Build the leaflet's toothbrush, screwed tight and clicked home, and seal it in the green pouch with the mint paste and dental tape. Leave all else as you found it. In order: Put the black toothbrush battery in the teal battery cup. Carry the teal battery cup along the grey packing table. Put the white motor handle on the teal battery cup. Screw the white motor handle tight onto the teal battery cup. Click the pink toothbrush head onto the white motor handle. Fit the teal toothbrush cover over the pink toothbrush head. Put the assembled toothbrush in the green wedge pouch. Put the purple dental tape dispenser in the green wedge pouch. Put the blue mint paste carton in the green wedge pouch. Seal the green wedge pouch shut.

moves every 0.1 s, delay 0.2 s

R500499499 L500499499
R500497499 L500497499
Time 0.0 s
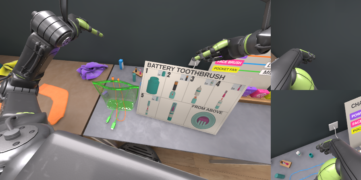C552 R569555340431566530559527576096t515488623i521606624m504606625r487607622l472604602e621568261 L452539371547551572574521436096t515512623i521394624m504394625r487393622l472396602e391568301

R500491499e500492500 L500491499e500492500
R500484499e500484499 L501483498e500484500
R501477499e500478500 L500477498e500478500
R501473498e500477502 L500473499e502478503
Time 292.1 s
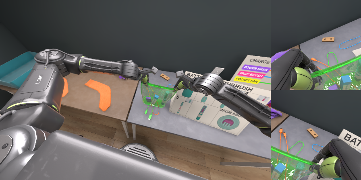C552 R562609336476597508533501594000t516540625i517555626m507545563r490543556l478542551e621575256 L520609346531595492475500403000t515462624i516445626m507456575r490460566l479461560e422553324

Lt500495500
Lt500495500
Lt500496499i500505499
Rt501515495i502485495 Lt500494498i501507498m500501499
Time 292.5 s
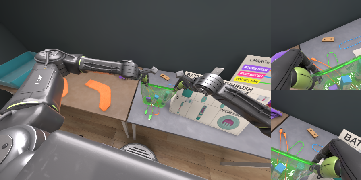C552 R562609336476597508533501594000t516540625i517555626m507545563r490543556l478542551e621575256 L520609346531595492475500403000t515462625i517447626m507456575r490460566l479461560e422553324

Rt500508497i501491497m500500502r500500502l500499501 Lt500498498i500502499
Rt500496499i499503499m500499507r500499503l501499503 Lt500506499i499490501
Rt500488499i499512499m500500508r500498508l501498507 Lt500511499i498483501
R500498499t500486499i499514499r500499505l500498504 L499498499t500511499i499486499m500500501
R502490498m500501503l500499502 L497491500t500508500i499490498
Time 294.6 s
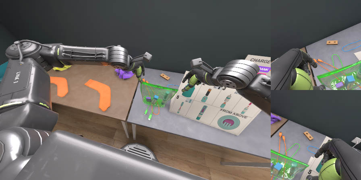C552 R565589326475597508533500594031t514515625i515579625m506544574r490540566l478539560e626565252 L510591343531595492475501403031t515485624i515421625m507457575r490460566l479461560e410543318

R500489487 L479483485
R500496496 L483486488
R500499499500500500500 L490492493
hold
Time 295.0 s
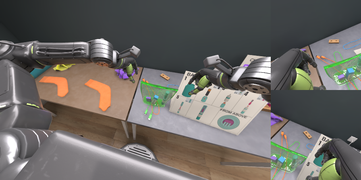C552 R566580317475597509534500594033t514514625i515579625m506544574r490540566l478539560e629561249 L501583337532595492475501403032t515486624i515421625m507457575r490460566l479461560e400541312

hold
hold
hold
hold
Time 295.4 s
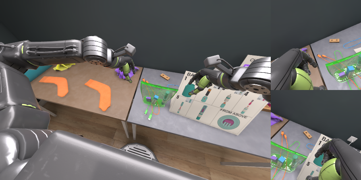C552 R566580316475597509534500594033t514514625i515579625m506544574r490540566l478539560e629561248 L497580335531595492475500403032t515486624i515421625m507457575r490460566l479461560e398541309

hold
hold
hold
hold
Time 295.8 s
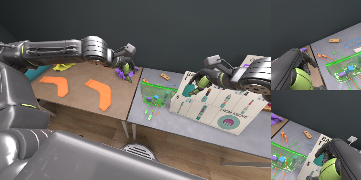C552 R566580316475597508534500594033t514514625i515579625m506544574r490540566l478539560e629561248 L497581335531595492475500403032t515486624i515421625m507457575r490460566l479461560e398541310

hold
hold
hold
hold
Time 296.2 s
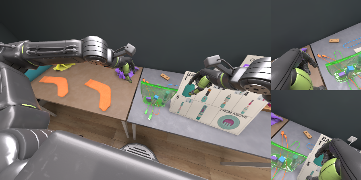C552 R566580316475597508534500594033t514514625i515579625m506544574r490540566l478539560e629561248 L497581335531595492475500403032t515486624i515421625m507457575r490460566l479461560e398541310

done
